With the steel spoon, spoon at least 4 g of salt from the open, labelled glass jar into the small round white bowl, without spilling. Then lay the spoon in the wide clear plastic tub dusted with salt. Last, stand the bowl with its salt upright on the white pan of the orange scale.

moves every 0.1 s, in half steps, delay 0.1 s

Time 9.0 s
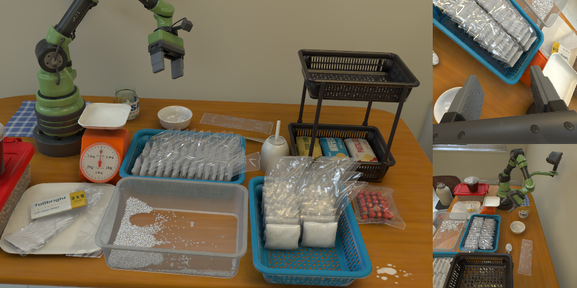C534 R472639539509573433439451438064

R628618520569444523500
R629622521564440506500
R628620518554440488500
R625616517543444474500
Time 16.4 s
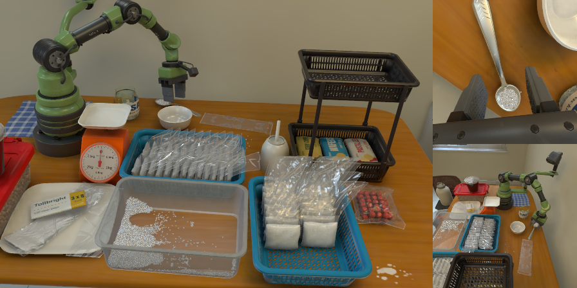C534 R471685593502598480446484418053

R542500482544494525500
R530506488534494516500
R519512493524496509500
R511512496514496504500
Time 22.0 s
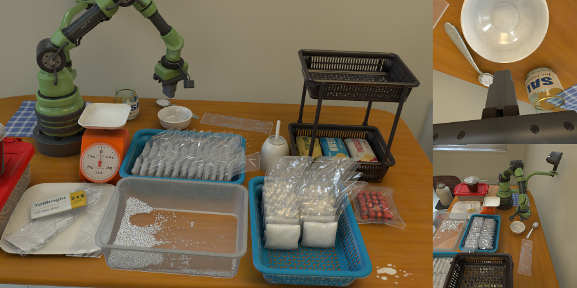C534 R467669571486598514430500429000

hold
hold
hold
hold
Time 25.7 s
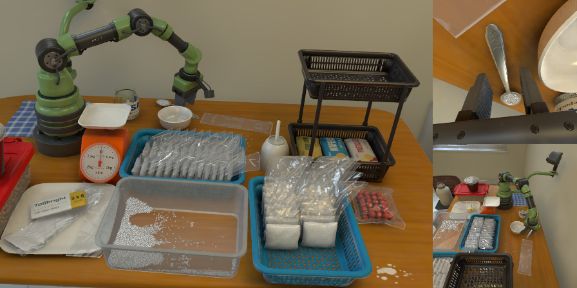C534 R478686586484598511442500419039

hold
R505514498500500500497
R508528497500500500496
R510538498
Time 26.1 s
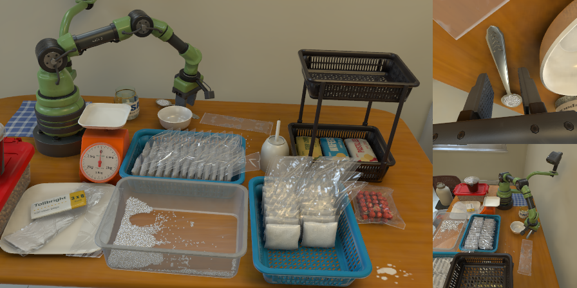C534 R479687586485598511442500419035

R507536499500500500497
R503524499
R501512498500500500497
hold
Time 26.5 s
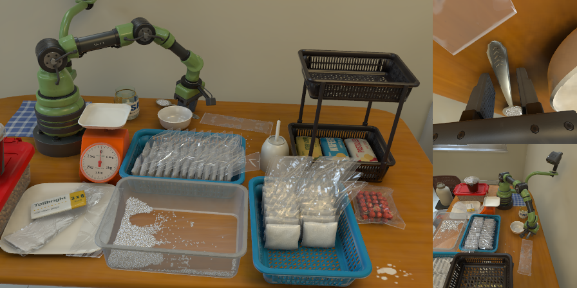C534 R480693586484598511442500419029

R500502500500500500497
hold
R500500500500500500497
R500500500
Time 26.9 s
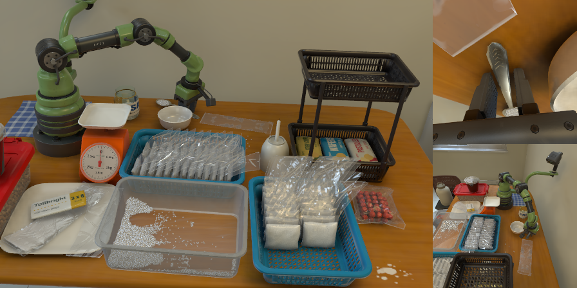C534 R480693585485598511442500419023

R500500500500500500497
hold
R500500500500500500497
hold
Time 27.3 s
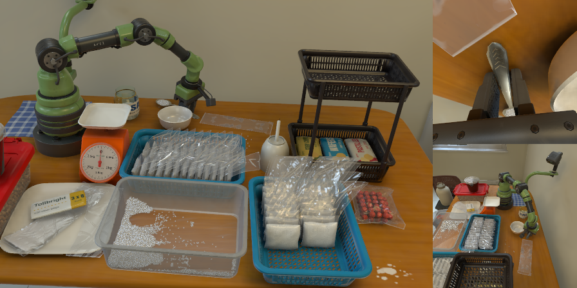C534 R480693585485598511442500419017

R500500500500500500497
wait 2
R500500500500500500492
R500500500500500500492
R500500500500500500492
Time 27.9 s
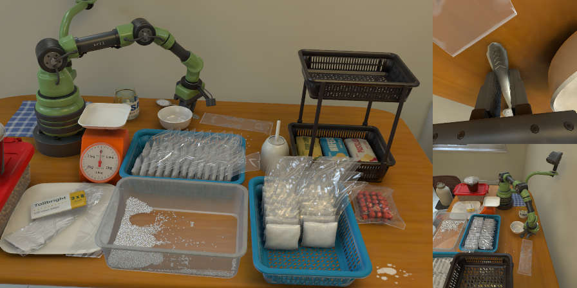C534 R480693585485598511442500419016

R500498500
R500482500
R496464500500502500500
R486436498500512500500
R472416489500524500500
R458402472500536500500
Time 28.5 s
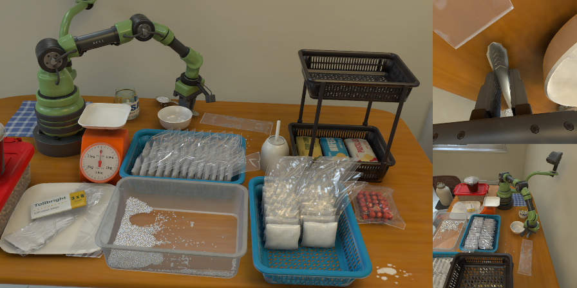C534 R479688585485598511440500420016

R447398449500542500500
R439408423499542502500
R434420405499540502500
R429438392499536502500
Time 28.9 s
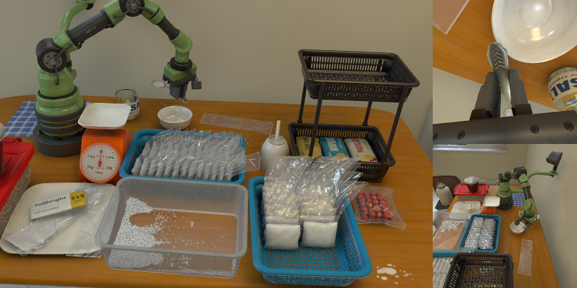C534 R472672579488598515425501434016

R426452386499534502500
R420466383499530502500
R417476386499528502500
R416484397499524502500
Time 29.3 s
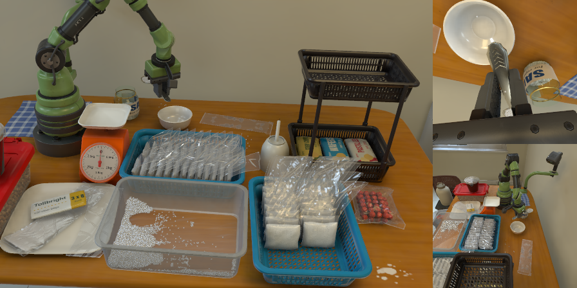C534 R460663561491598517413501450016

R420492412499520502500
R434500434
R452508456499508502500
R473508477
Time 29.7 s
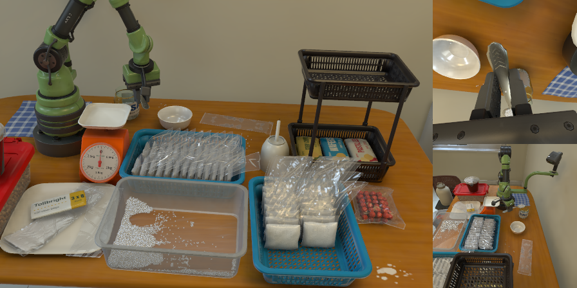C534 R448661546493598518408500461016

R487506490
hold
hold
hold
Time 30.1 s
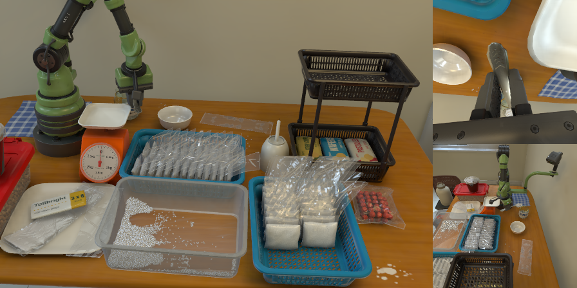C534 R444663543493598518407500462016

hold
R499500515495502497500
R495500529489504495500
R487498542481506493500
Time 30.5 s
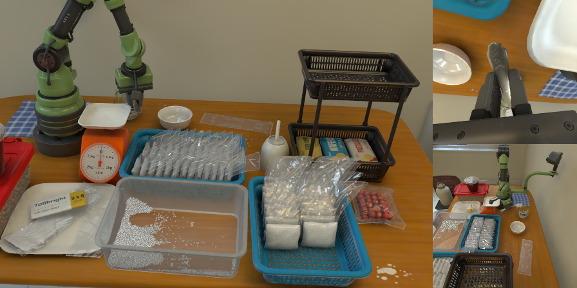C534 R444663544493598516407500463016

R479494545476508491500
R475488539469510490500
R477480529466512488500
R480478519464514487500
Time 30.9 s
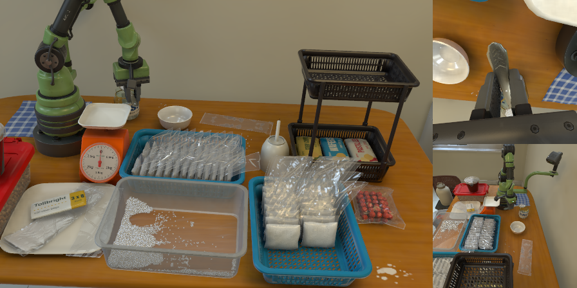C534 R441662550498600504406499466016

R484476515464514487500
R485476513464514487500
R487474514461514488500
R484470519455516488500
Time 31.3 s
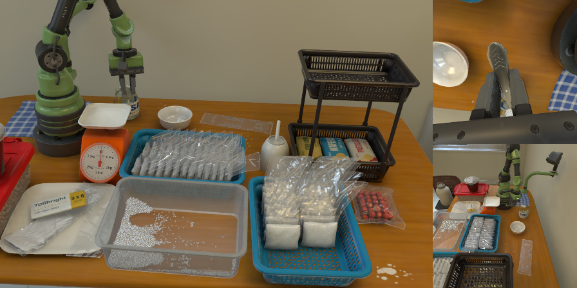C534 R438658553504599484404499473016

R482468525449518487500
R480470533442520488500
R480474539439520489500
R481480540443520491500
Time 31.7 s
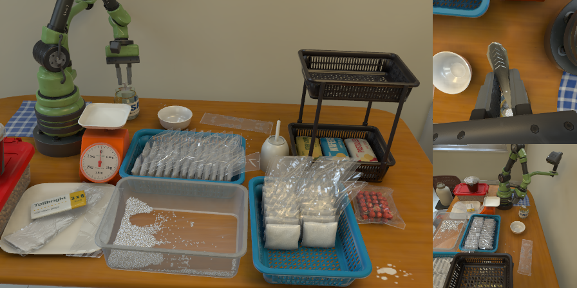C534 R435653557507590457402499482016

R481488540446518492500
R485494537450518494500
R487500536451516497500
R489508532453516498500
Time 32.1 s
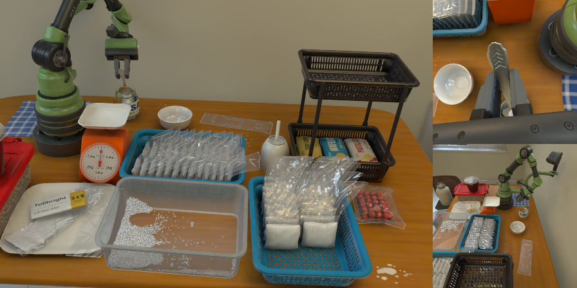C534 R433651563506572431400500492016

R491516529454516498500
R493536519462514500500
R495552511
R499556502499500502500
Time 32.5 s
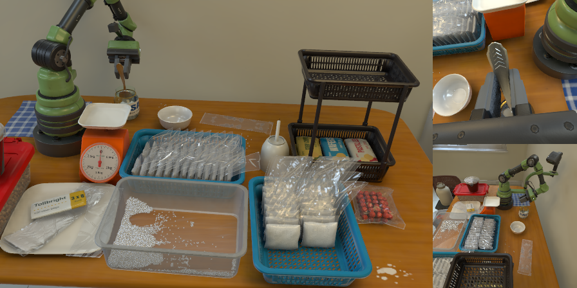C534 R431653568499551414400500501016

R503550499520494500500
R504538497533490500500
R504528497538488500500
R503520499533490500500
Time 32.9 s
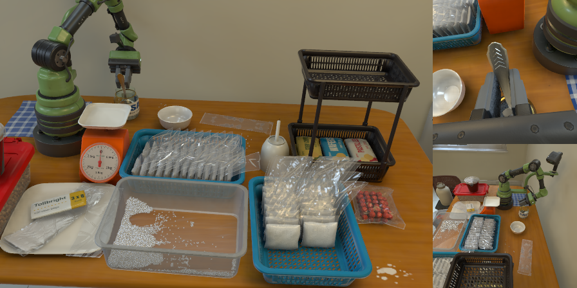C534 R431661568500555417400500500016

R503514499526492501500
R502512501522494501500
R502510501520494500500
R502506501515494501500
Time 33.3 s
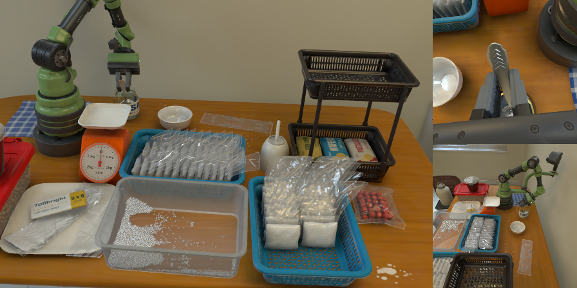C534 R432664568504568427400500494016

R502504501513496501500
R502500496513496501500
R504498491514496502500
R506496483522494501500
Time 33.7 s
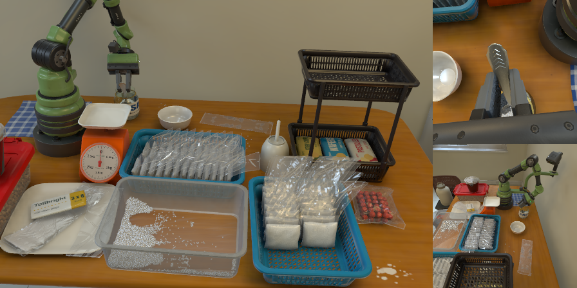C534 R432665568506573432400500492016

R508494477530490503500
R508494473535488505500
R511494472537488506500
R511496472541488506500
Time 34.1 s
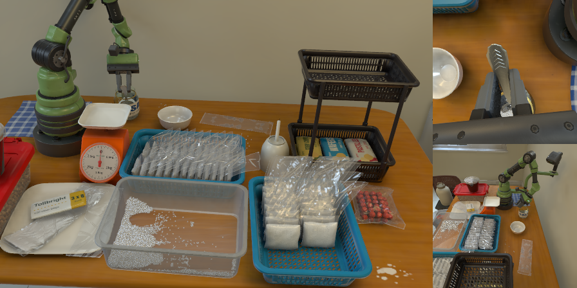C534 R433665565507583444401500487016

R513498473541486506500
R512498475539486507500
R512496479532488506500
R509492480522492504500
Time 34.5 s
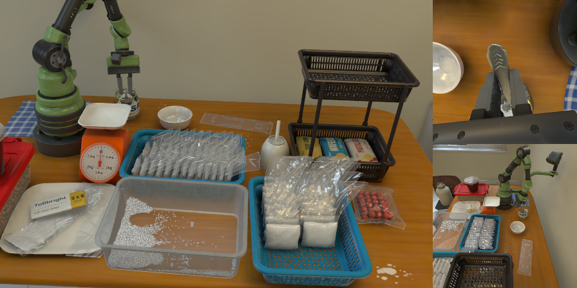C534 R435664560507593465402500480016

R508488479514496502500
R508486479510498502500
R508486479510496502500
R508486482512496503500
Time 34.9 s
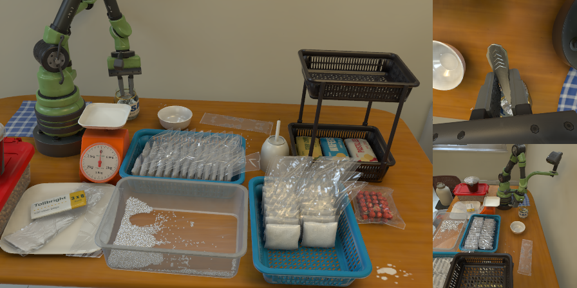C534 R437662557506597476403500476016

R510486483515494505500
R511488485520494505500
R510490487523492507500
R511494490525492507500
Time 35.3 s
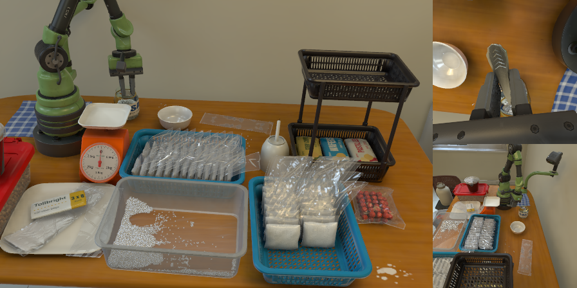C534 R438660554504599484404500473016

R512498493525490507500
hold
R506502496510494502500
R503500499504498500500
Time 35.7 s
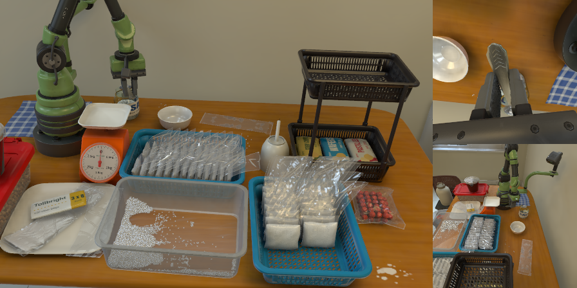C534 R440660553500600498405500469016

hold
R500500500
hold
hold
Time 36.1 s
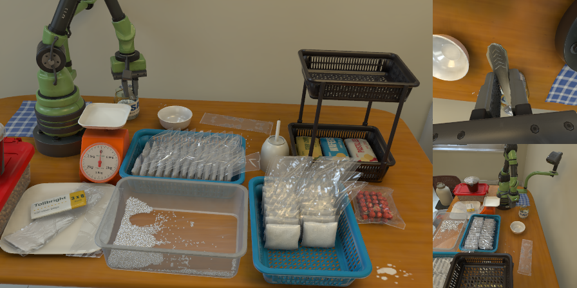C534 R440660553500600500405500468016

hold
hold
R500498500505500503500
R503496499511498505500
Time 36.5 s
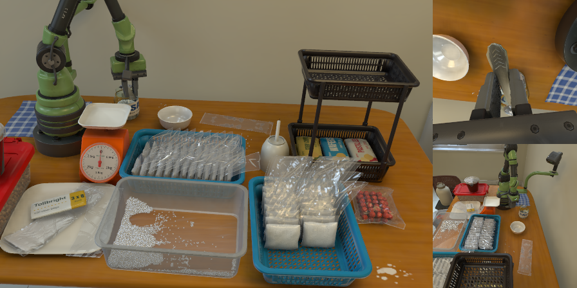C534 R440660552500600500405500468016

R518490495514496504500
R536486490514492504500
R568490481510488502500
R594498473505482503500
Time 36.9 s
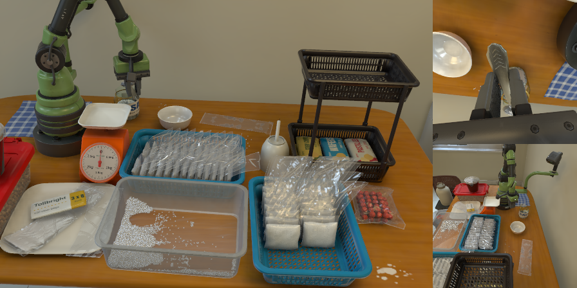C534 R443658552498600507406500466016

R613508467502478501500
R618516465500478500500
R621522464500478500500
R620528466501478498500
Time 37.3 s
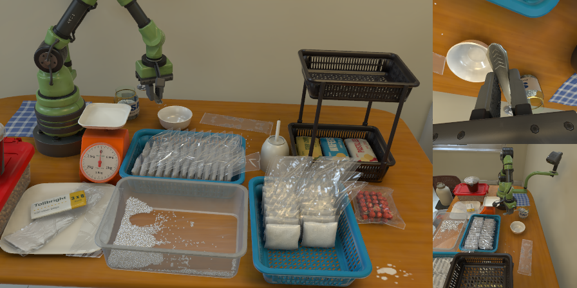C534 R461660547495600508411500455016

R620534466501476498500
R617540467501476498500
R612548469500478500500
R597552472497482496500
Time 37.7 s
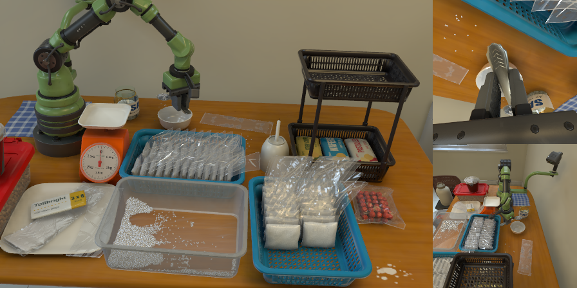C534 R480665541494599508417500444016

R559540481487496490500
R518520491474508481500
R487500500461520475500
R471486506454524472500
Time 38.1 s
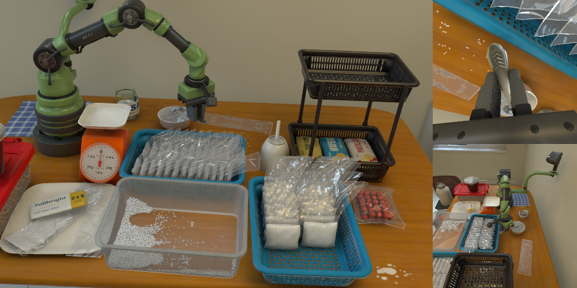C534 R489671538500600500418500443016

R465476513452524471500
R463470518450524470500
R462468524447526471500
R462466529442530473500
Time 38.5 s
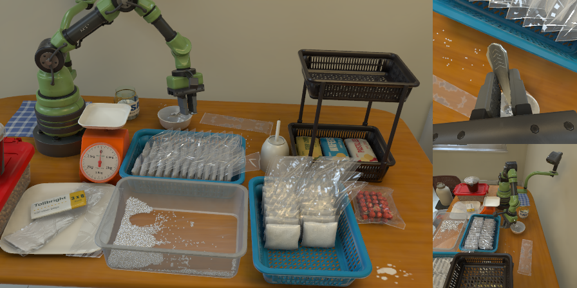C534 R483667540514595471411499454016

R464466534439532474500
R470466537440532476500
R473470538446530479500
R477476535450526483500
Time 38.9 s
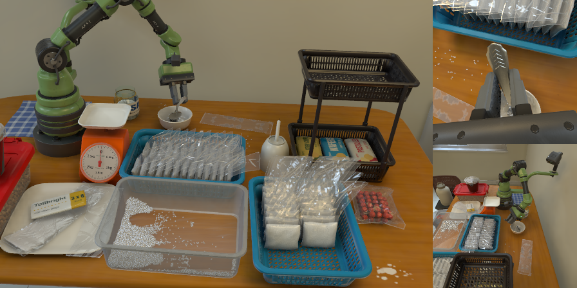C534 R477662545518578440405499470016

R480482533459522488500
R485488528466518493500
R490492522476514495500
R492494516481510498500
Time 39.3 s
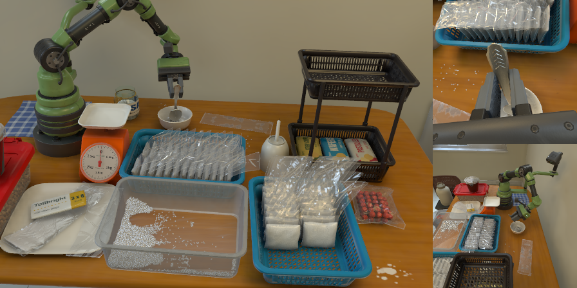C534 R474659551514561422402500482016

hold
hold
hold
hold
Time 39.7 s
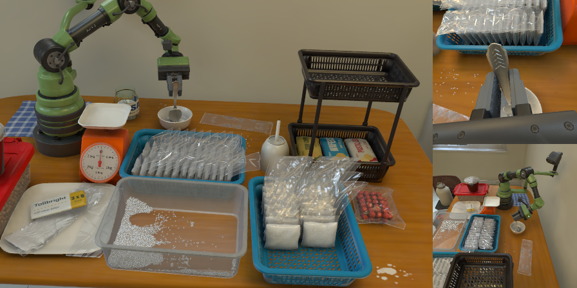C534 R474658552512555418401500485016

hold
hold
hold
hold
R500480500
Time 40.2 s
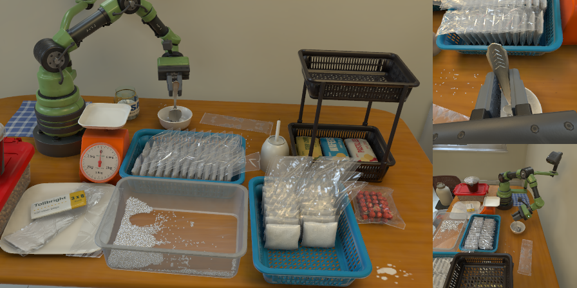C534 R474658552512555418401500485016

R495460502
R472434507506502501500
R441422512514502502500
R407418520523504502500
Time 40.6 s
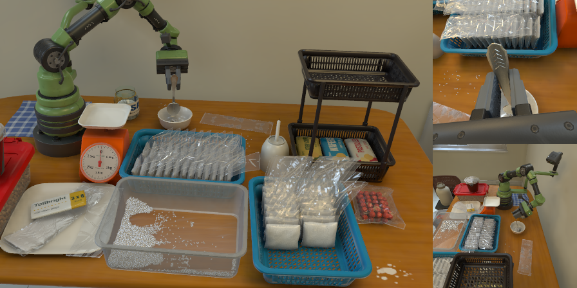C534 R472652553512557419401500486016

R377424526529506505500
R360438529533506505500
R353454531535506505500
R360478529533506505500
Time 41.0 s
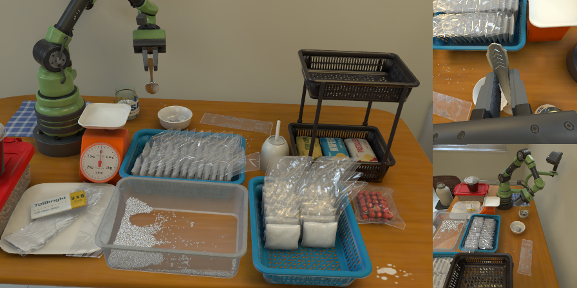C534 R453640557509569429401501488016

R376502530529506505500
R409534528514508504500
R445558527499508502500
R473568529482510500500
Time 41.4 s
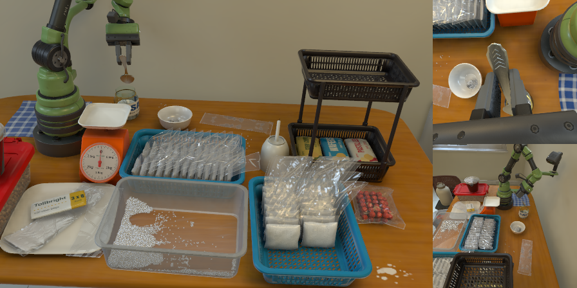C534 R433642562506578438400500491016

R486564531470512499500
R490550531459514498500
R493542530454514498500
R494546522461512499500
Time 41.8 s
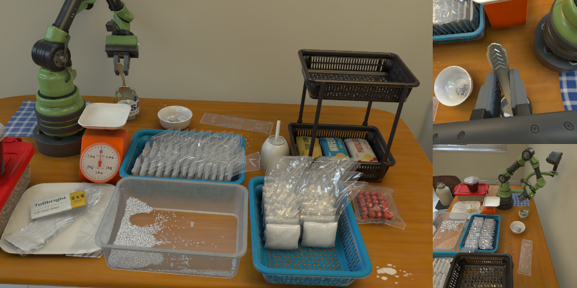C534 R432650567502566425400500498016

R496556514473508501500
R500556504496502500500
R502550501518494500500
R504538497533490500500
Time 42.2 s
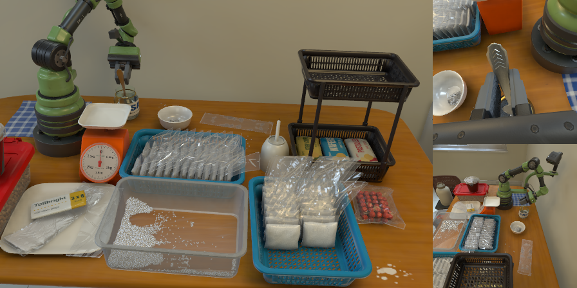C534 R431659569499556417400500502016

R504530497539488501500
R503522499535490501500
R502514501526492501500
R502510501522494501500
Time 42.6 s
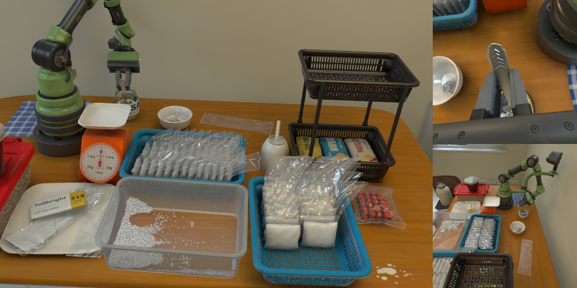C534 R432664568503571429400500495016

R502508501520494500500
R503506499517496501500
R503504499513496501500
R503500493514496502500
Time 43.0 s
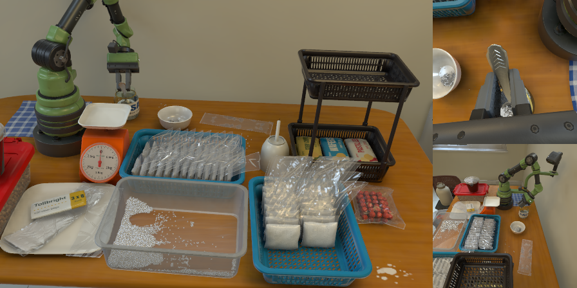C534 R432665568505578437400500492016

R504496486519494502500
R508492479528492502500
R509492471536488504500
R512494466544486505500
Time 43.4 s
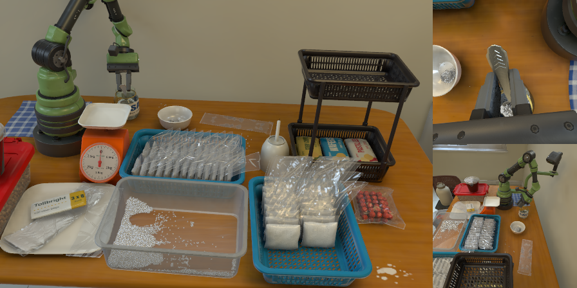C534 R433664566506585447401500489016

R514496465549484508500
R515498467549484510500
R515498474543486507500
R510494478529490505500
